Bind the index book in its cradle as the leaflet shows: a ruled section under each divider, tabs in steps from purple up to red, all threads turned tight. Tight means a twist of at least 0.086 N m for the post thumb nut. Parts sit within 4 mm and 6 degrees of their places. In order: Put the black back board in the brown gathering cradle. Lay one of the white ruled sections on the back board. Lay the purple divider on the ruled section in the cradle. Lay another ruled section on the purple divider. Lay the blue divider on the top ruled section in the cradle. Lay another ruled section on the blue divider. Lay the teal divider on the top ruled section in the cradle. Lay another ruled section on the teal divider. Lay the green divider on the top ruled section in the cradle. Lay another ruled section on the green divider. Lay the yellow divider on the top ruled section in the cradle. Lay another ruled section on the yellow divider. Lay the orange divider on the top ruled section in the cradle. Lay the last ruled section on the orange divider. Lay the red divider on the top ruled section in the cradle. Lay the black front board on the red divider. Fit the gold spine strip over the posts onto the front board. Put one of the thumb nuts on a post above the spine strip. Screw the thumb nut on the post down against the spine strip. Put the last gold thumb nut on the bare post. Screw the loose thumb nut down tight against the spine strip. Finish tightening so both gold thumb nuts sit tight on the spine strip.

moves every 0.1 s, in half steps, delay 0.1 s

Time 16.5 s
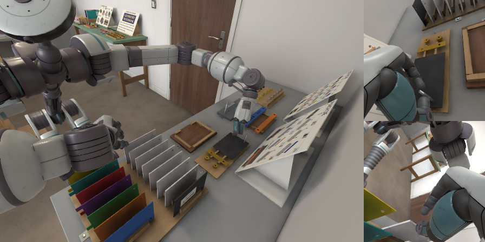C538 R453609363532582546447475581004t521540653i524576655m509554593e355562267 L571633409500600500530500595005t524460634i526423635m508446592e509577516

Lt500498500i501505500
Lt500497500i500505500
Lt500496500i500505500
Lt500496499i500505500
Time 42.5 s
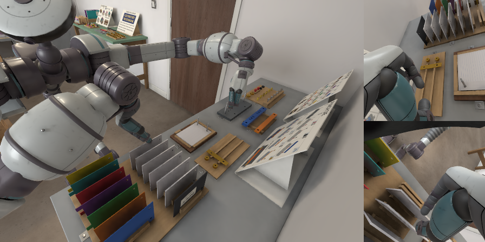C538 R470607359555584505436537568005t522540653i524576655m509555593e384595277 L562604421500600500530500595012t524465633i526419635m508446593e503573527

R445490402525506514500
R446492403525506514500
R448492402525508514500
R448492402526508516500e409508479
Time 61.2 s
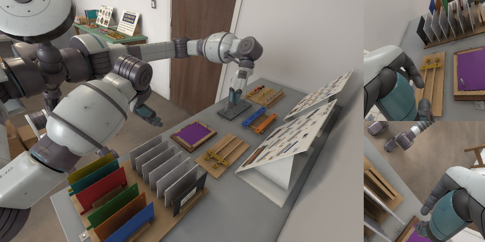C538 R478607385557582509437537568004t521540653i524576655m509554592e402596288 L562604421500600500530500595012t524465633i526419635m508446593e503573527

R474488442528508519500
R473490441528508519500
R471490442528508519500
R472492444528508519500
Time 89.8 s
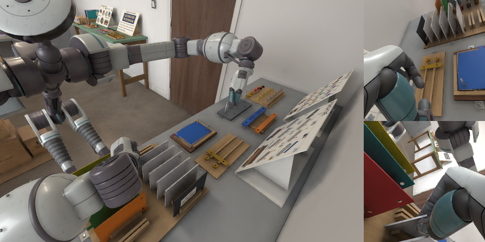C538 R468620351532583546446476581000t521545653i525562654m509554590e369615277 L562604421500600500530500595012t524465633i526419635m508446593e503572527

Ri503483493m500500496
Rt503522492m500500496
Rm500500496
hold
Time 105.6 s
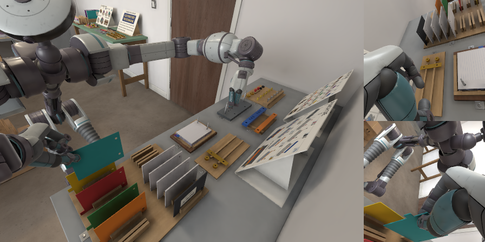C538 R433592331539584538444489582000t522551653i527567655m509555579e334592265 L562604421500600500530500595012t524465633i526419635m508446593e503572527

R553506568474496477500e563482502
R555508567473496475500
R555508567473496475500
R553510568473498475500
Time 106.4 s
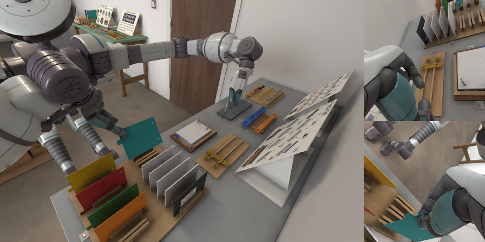C538 R458594358566575508445541573000t522551653i527567655m509556579e365583269 L562604421500600500530500595012t524465633i526419635m508446593e503572527

R555510567473496475500
R553512565473496475500
R553516565473496475500
R553522565473496475500
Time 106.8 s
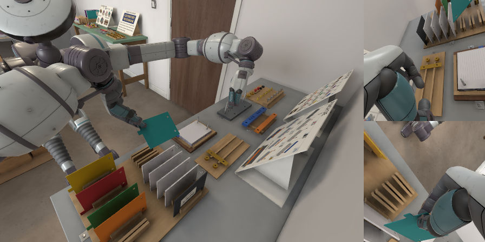C538 R470596372578562495452564560000t522551653i527567655m509556579e384576275 L562604421500600500530500595012t524465633i526419635m508446593e503573527

R553530565473496475500e583476552
R555538564473498475500
R554542562473498475500
R554548562474496477500
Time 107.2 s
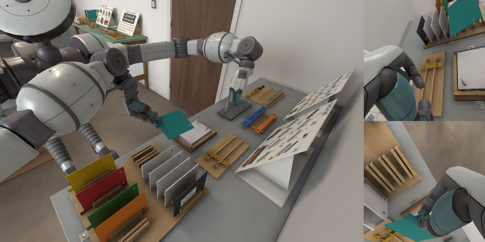C538 R483601386588546486464583544000t522551653i527567655m509556579e402571286 L562604421500600500530500595012t524465633i526419635m508446593e503572527

R553546561474496477500e577496568
R552546559475496478500e574496573
R546542551478496483500t504517494e560502561
R535536539485498486500e545508549
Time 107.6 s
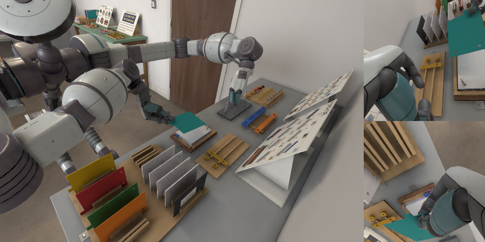C538 R496611401595525481480595524000t522551653i527567655m509556579e422570304 L562604421500600500530500595012t524465633i526419635m508446593e503573527

R522528524491498491500
R511518512
hold
hold
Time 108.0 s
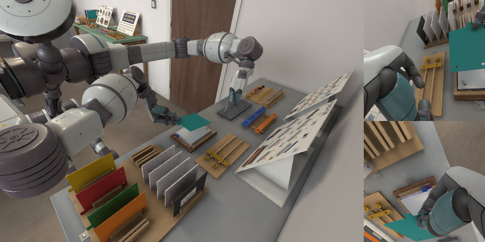C538 R501616406596519480484597518000t523551653i527567655m509556579e426572309 L562604421500600500530500595012t524465633i526419635m508446593e503573527

hold
hold
R503504505
R509506509502500499500
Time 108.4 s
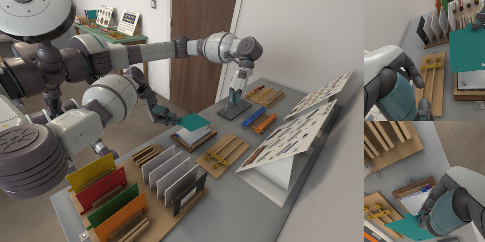C538 R501616406596519481484597518000t523551653i527567655m509556579e426572309 L562604421500600500530500595012t524465633i526419635m508446593e503573527

R512508514503500498500
R514512517505500497500
R512514516
R508516511502498499500
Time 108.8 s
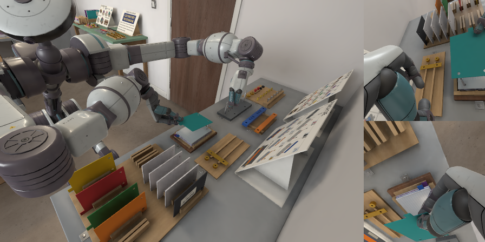C538 R503618409596518481486597521000t523551653i527567655m509556579e428575311 L562604421500600500530500595012t524465633i526419635m508446593e503573527

R505516507502498499500
R501516502
R500516500e499504498
R500518500
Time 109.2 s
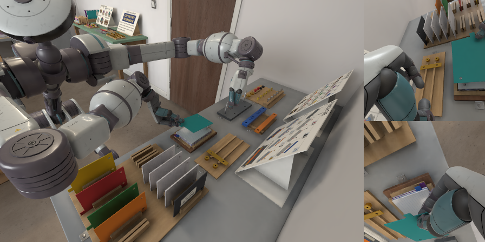C538 R504622410597518482486597522000t523551653i527567655m509556579e429578312 L562604421500600500530500595012t524465633i526419635m508446593e503573527

R500520500
R500522500
R500516500
R500508500
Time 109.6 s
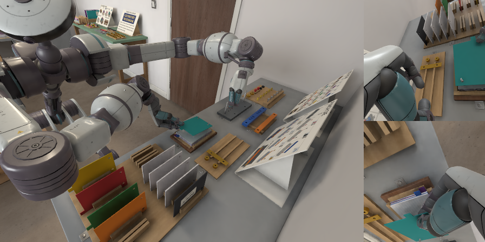C538 R504626410597518482486597522000t523551653i527567655m509556579e429580312 L562604421500600500530500595012t524465633i526419635m508446593e503573527

hold
R499502498
Rt505517494
R500500500
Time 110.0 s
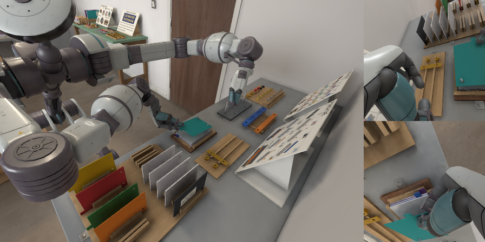C538 R504627410597518482486597522000t523551653i527567655m509556579e428581312 L562604421500600500530500595012t524465633i526419635m508446593e503573527

hold
R501504502497500502500
R501508502496500505500
R501508502495500506500
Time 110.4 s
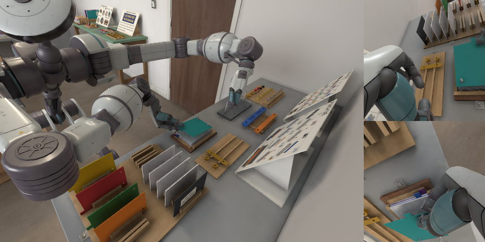C538 R504628410596519482484597520000t523551653i527567655m509556579e429580312 L562604421500600500530500595012t524465633i526419635m508446593e503573527

R502508499493500505500t504513495i501487495
R502506499t501504499i500496499
R500502497t500499500i500501500
R499500496
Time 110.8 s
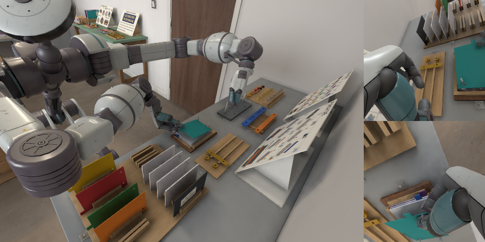C538 R504629410596521481482597517000t523550653i526568655m509556579e430580314 L562604421500600500530500595012t524465633i526419635m508446593e503573527

R499500496500500503500t500499500
R500500497502500506500i500501500e499490498
R502498499503502510500t501497500i500503500
R503496498503502518500t500492500i499507500m500499504
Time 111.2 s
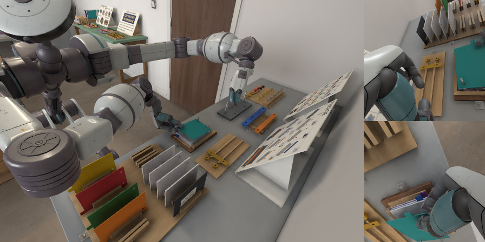C538 R505629409595525481478596518000t523548653i526570655m509556579e430578313 L562604421500600500530500595012t524465633i526419635m508446593e503573527

R504496495505500524500i498507500m500500507
R501496492506500525500t499495500m500501509
R497496490506500523500t499498500i498502500m500500508
R491498484504500517500i499500500m499499506
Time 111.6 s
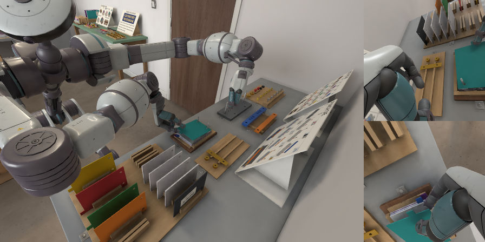C538 R504629408589542482462590522004t522541653i524577655m509555588e429578312 L562604421500600500530500595012t524465633i526419635m508446593e503573527

R486498480503500510500m499499505
R482498478502500506500m500500502
R481494477502500506500m500500502e482492478
R478480479509502509500e478490472
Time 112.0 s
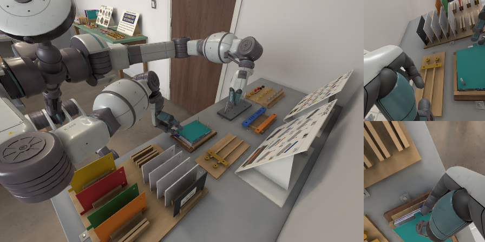C538 R501629403586548483456587523004t522541653i524577655m509554592e426577308 L562604421500600500530500595012t524465633i526419635m508446593e503573527

R477462482516504513500i500499500
R476446483523506518500
R475436486527508520500
R476438480529510521500
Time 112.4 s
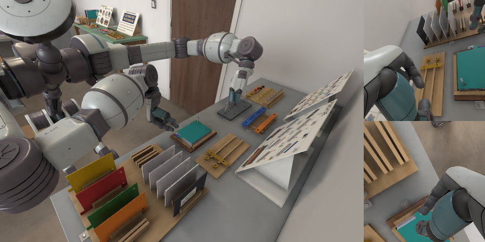C538 R496620400580558487449578535004t522541653i524576655m508554593e421577303 L562604421500600500530500595012t524465633i526419635m508446593e503573527

R478446469529510521500
R479460453529508521500
R482472439529508521500
R484482428529508521500
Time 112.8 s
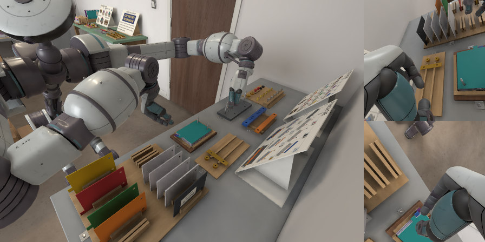C538 R490610392570572497441560554004t522541653i524576655m508554593e413579295 L562604421500600500530500595012t524465633i526419635m508446593e503573527

R486486424531508520500
R486488424531508520500
R486488424529508521500
R486488424531510522500
